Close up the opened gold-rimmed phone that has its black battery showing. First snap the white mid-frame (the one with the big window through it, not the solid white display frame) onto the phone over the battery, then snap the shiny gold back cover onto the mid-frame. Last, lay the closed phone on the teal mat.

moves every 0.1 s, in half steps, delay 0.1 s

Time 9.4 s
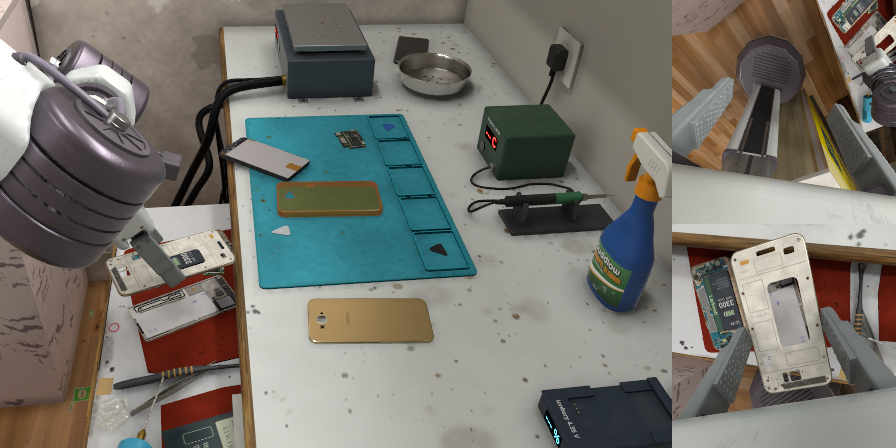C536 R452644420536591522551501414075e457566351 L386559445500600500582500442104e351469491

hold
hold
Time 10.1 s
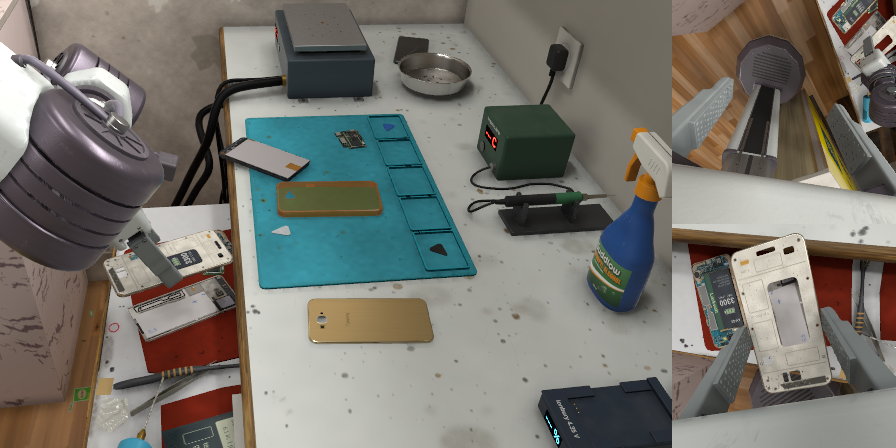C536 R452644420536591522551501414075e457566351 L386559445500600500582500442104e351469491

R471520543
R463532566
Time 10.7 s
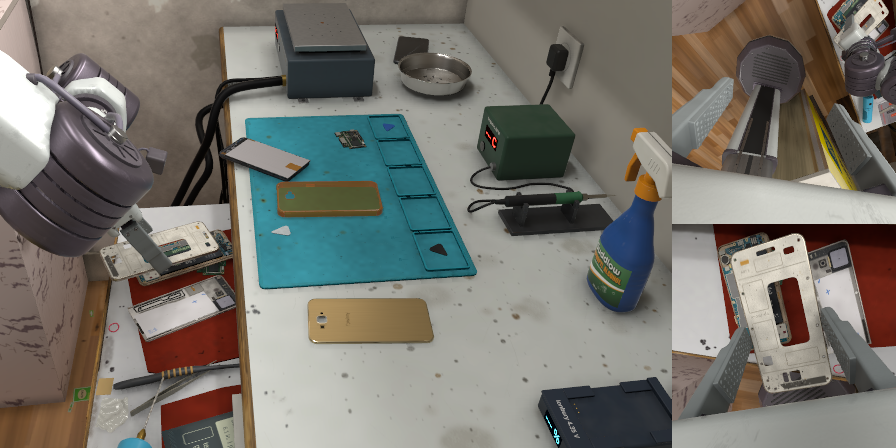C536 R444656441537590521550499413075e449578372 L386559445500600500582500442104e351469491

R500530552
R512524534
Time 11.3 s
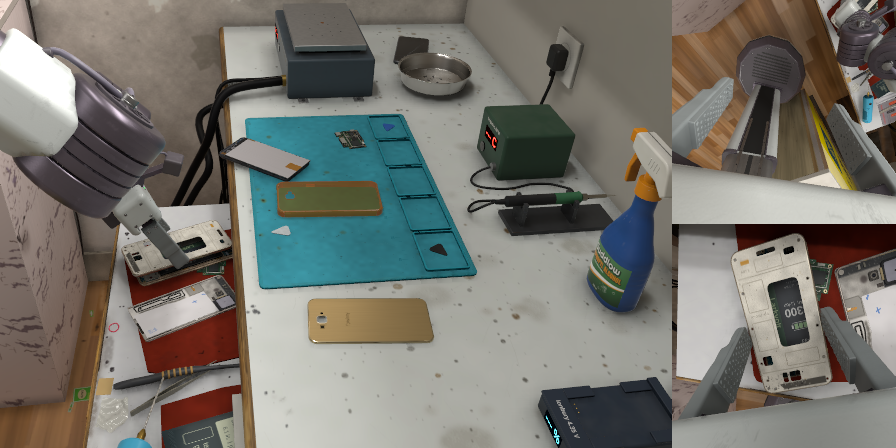C536 R449664451539590521550499413075e451576380 L386559445500600500582500442104e352469491

R503500499
hold
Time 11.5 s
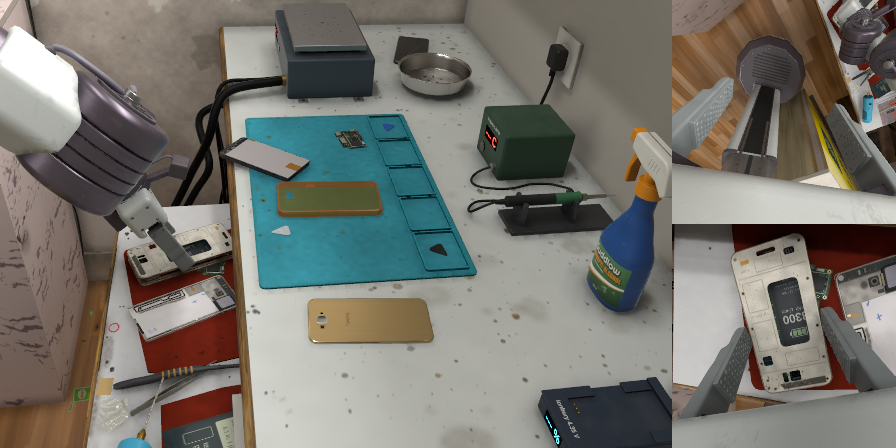C536 R449664451539590521550499413075e451576380 L386559445500600500582500442104e352469491

hold
R498502499
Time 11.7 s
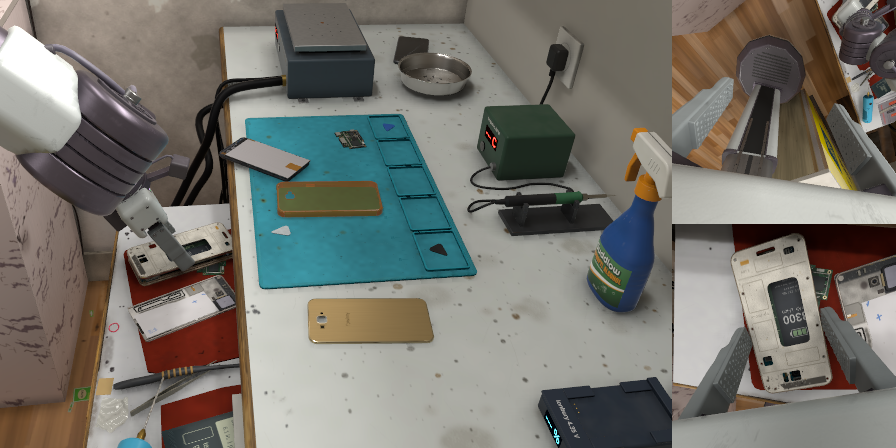C536 R449664451539590521550499413075e451576380 L386559445500600500582500442104e352469491

R498508499501502498500
R498508499
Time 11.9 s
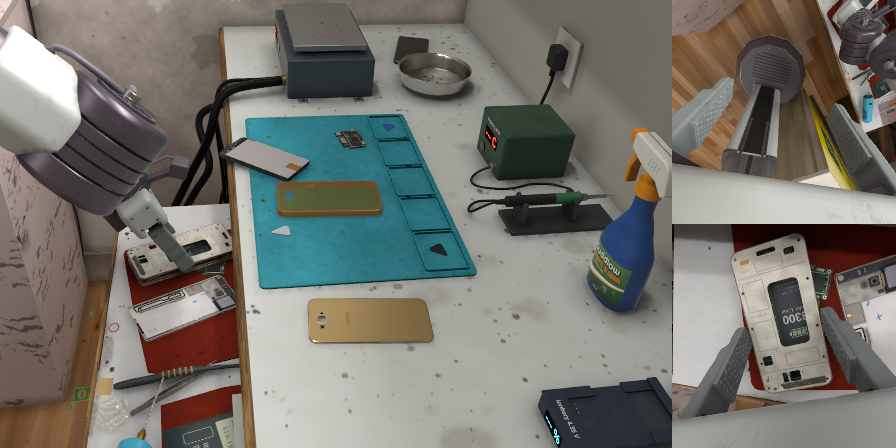C536 R449665451539590521549499413075e451576380 L386559445500600500582500442104e352469491

R498506499
R497504501
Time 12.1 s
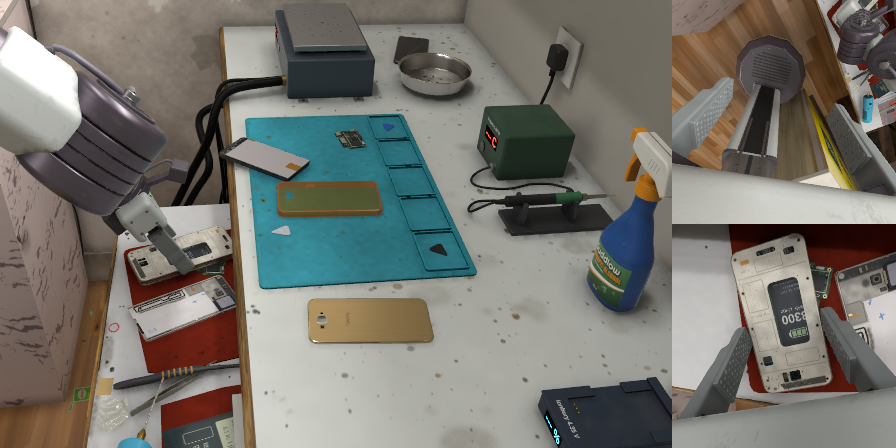C536 R449666450539590521549499413075e451576380 L386559445500600500582500442104e352469491

hold
hold
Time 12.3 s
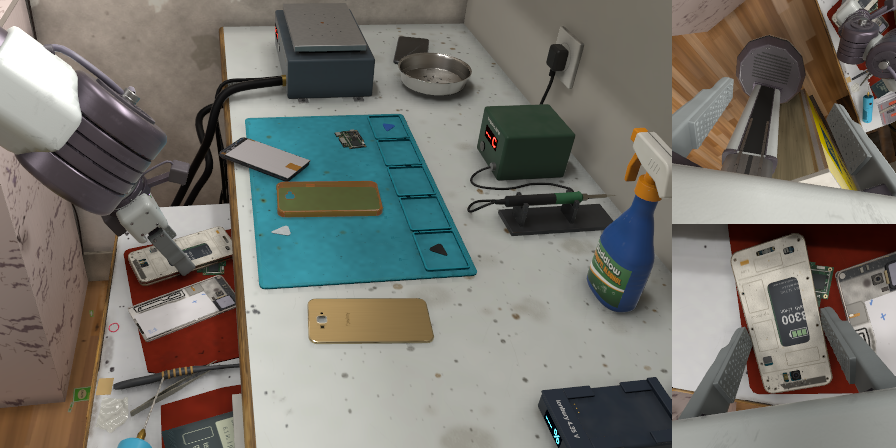C536 R449666451539589521549499413075e451576380 L386559445500600500582500442104e352469491

R498502499
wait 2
R498502499500500500510
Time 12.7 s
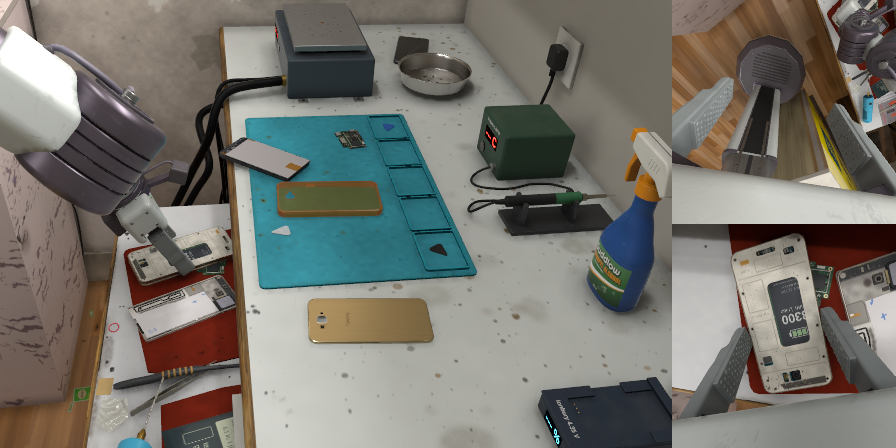C536 R449666451539589521549499413075e451576380 L386559445500600500582500442104e352469491

R498502499500500500508
R498500499
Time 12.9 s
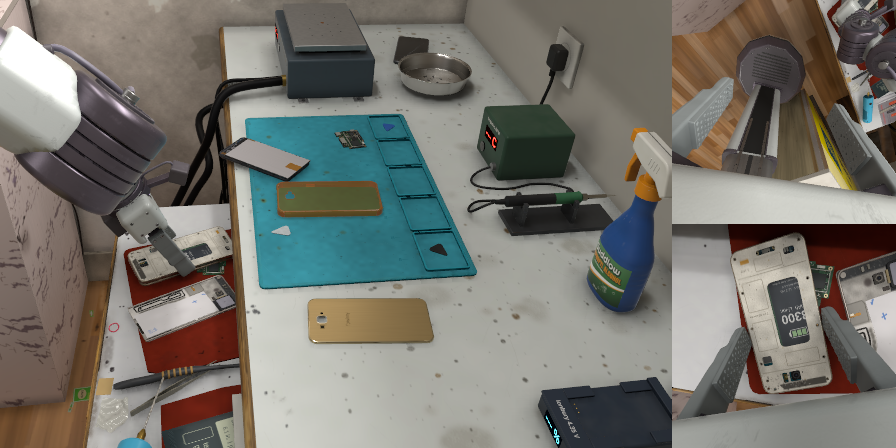C536 R449667450539590521549499413083e451576380 L386559445500600500582500442104e352469491

hold
R498494499
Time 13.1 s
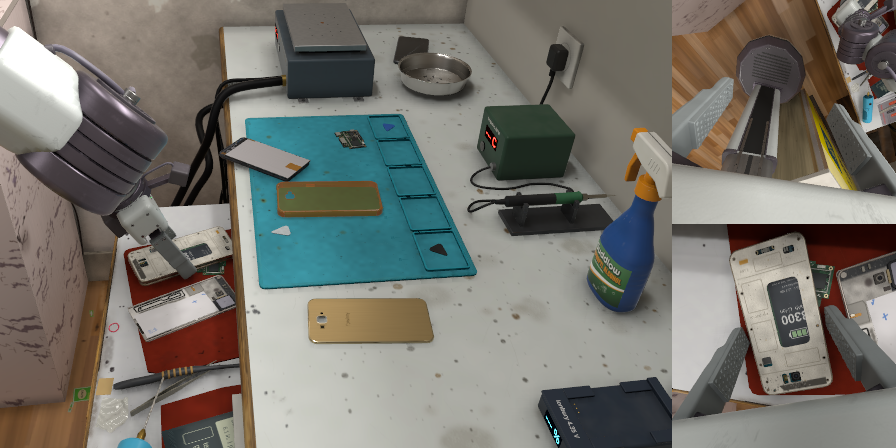C536 R449667451539590521549499413083e451576380 L386559445500600500582500442104e352469491

R498484499
R500474500499500502500
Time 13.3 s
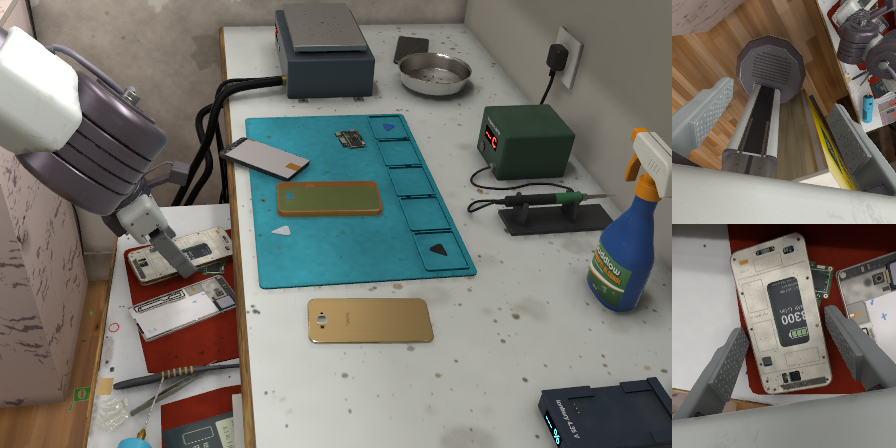C536 R449665450539590521549499413083e451576380 L386559445500600500582500442104e352469491

R504480505495500508500e501498510
R511494509490500515500
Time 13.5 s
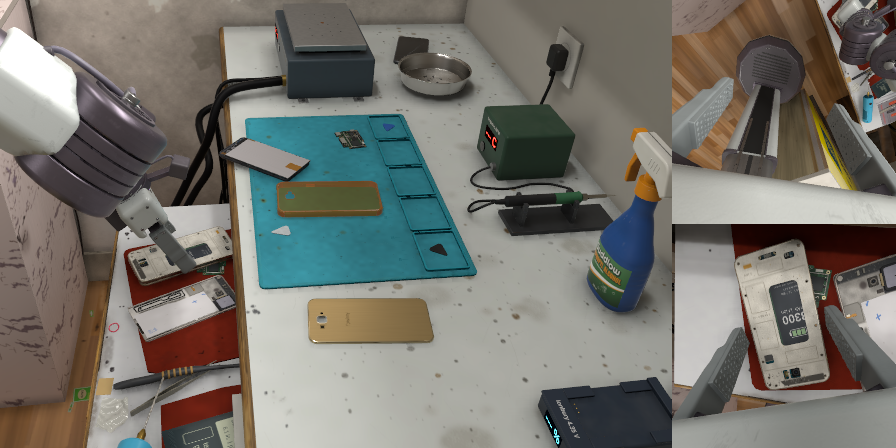C536 R450663451537591520549499413083e451576380 L386559445500600500582500442104e352469491

R514504511487500520500
R514504509490500520500 L497500501
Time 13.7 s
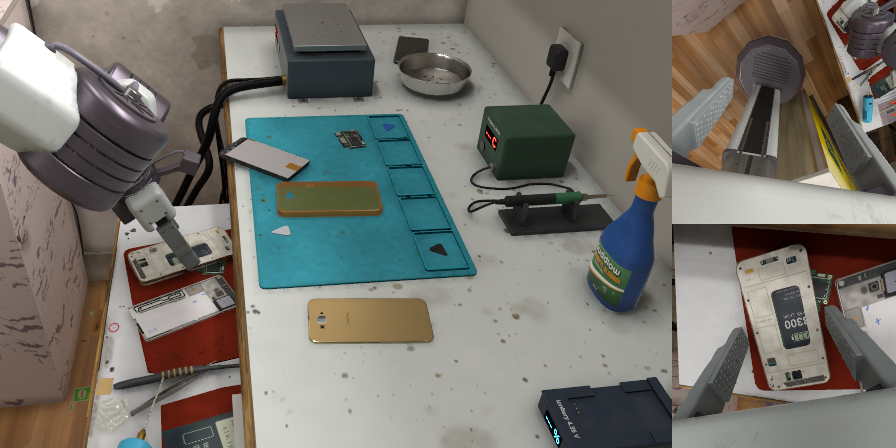C536 R452664452530594516549499413083e451576383 L386559445500600500582500442104e352469491

R506500506494500513500
hold
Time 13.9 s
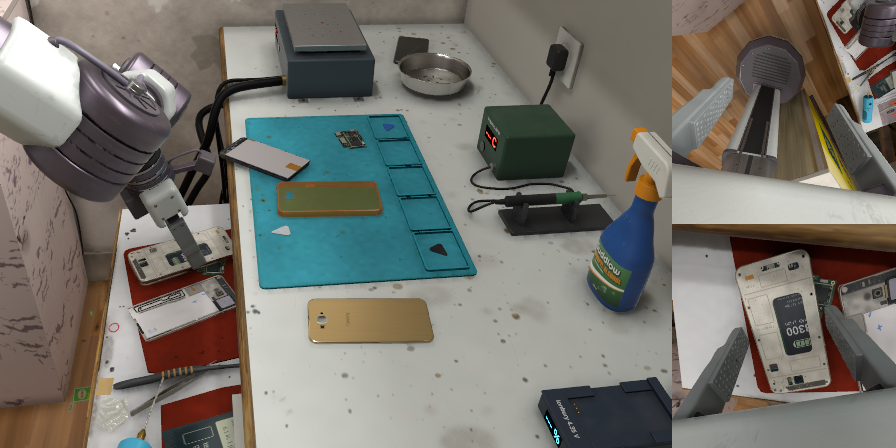C536 R453664453526596514549500413083e451576384 L386559445500600500582500442104e352469491

hold
R498498499500500500473
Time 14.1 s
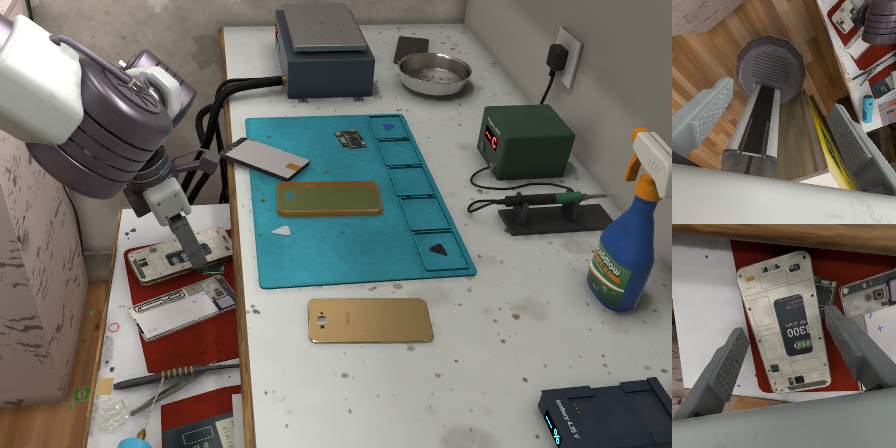C536 R453664453525596514549500413083e451575385 L386559445500600500582500442104e352469491

hold
hold
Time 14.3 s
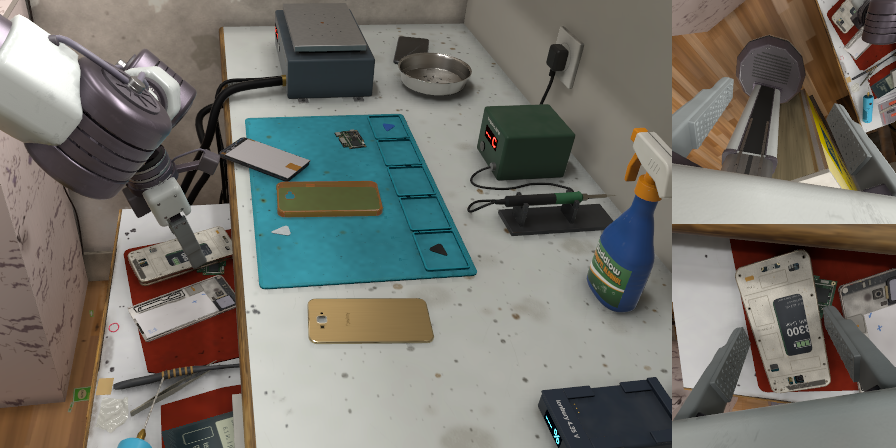C536 R453664453525596514549500413077e451575385 L386559445500600500582500442104e352469491

hold
hold
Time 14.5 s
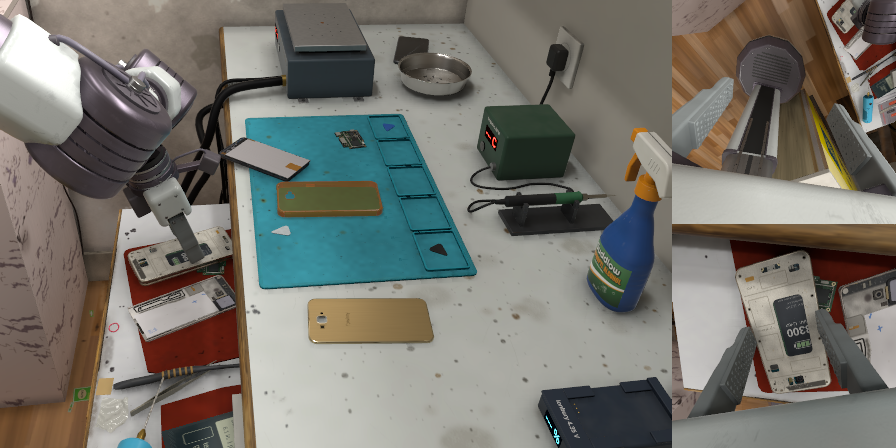C536 R453664453525596514549500413056e451575385 L386559445500600500582500442104e352469491

hold
hold
R498506499
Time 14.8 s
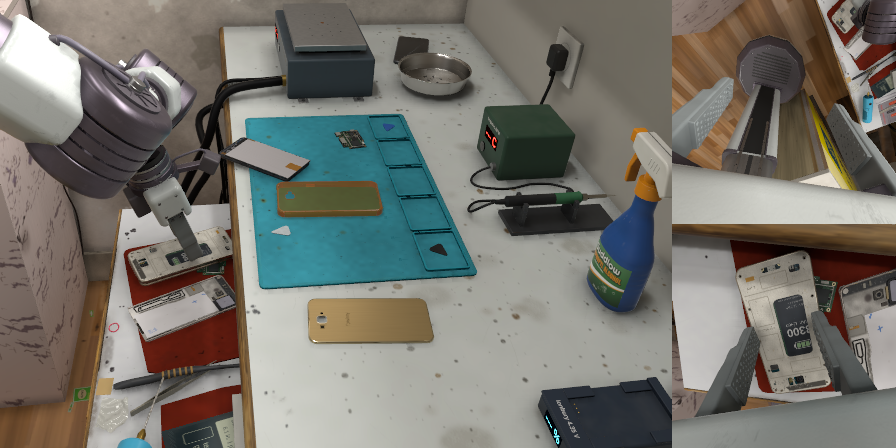C536 R453664453525596514549500413056e451575385 L386559445500600500582500442104e352469491

R500512500
R500514500
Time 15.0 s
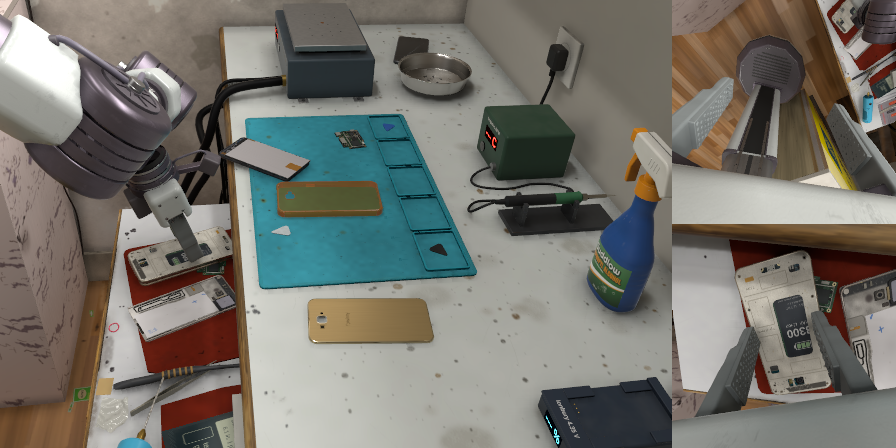C536 R453666453525596513549499413056e450576385 L386559445500600500582500442104e352469491

R500512500
R498514499
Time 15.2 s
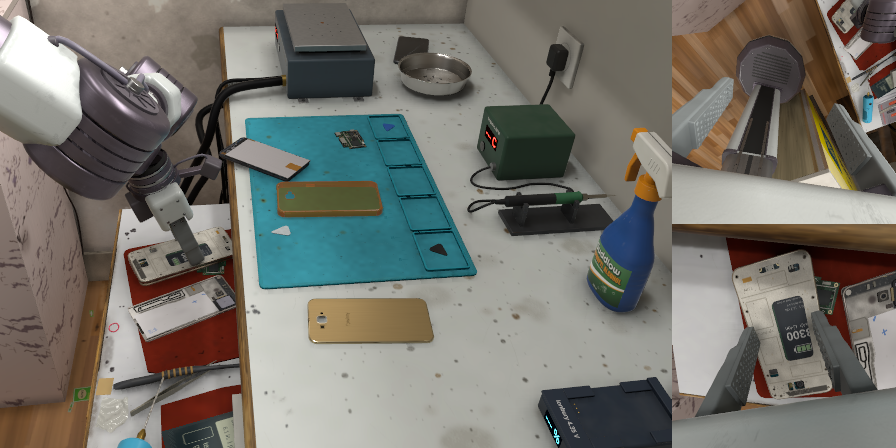C536 R453666453525596514549500413056e450576385 L386559445500600500582500442104e352469491

R498520499
R498524499
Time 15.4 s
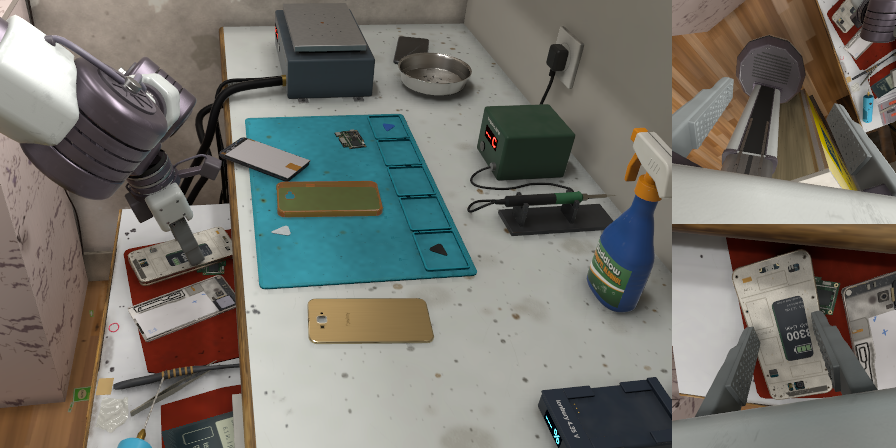C536 R453667453525596514549499413056e450576385 L385559445500600500582500442104e352469491

R498526499
hold
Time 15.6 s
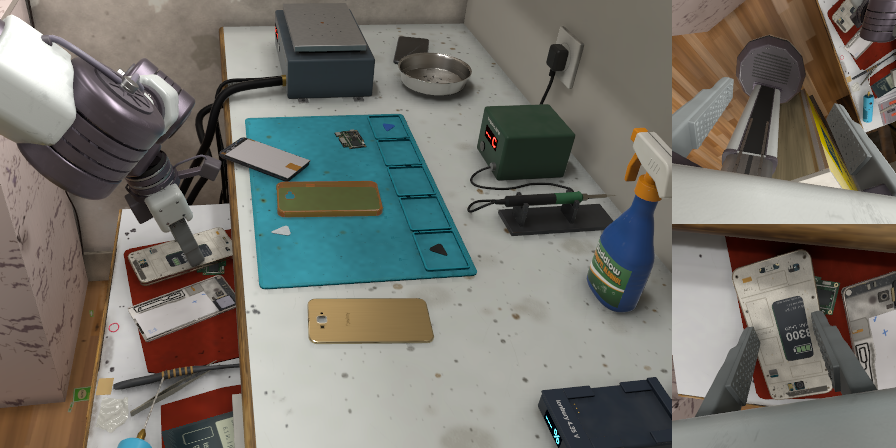C536 R453667453525596514549499413056e450576386 L385559444500600500581500442104e352469491

R498526499
hold
hold
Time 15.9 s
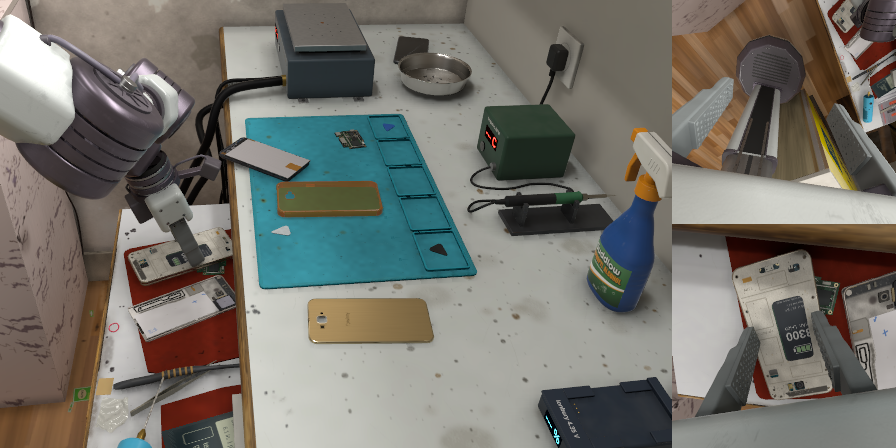C536 R453667453525596513550499413056e450576386 L385559445500600500582500442104e352469491

R498500499500500500503
R498472499500500500513
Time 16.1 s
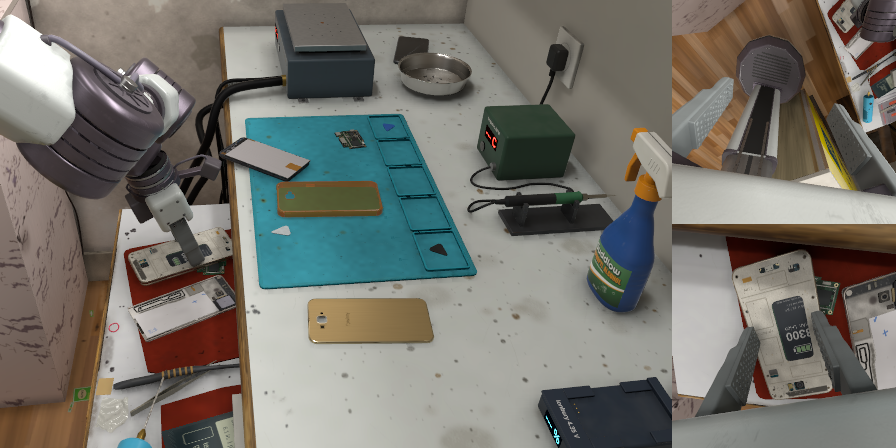C536 R453666453525596513550499413056e450576386 L386559445500600500582500442104e352469491

R498432499e516482501
R502400494501502498512e522472507
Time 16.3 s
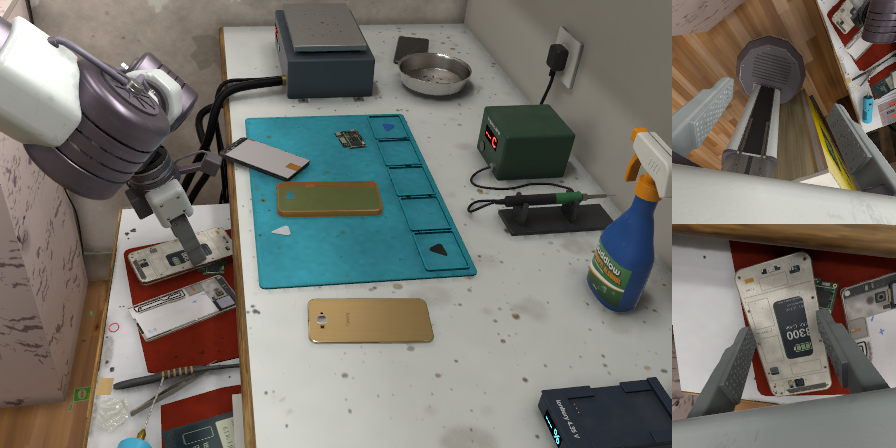C536 R453661453525596513550499413069e451575386 L387560446499600500582500442104e351469491

R520400475502506497500e530464498
R544420457500512496507e544452483
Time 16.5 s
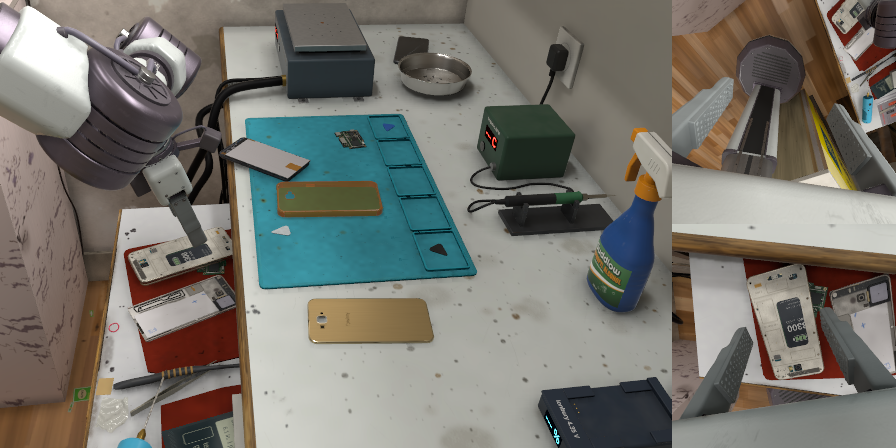C536 R455650452526596514548500412077e455571385 L386559445500600500582500442104e352469491

R568450437500518496500e552440462
R582474426502520494500e545446441
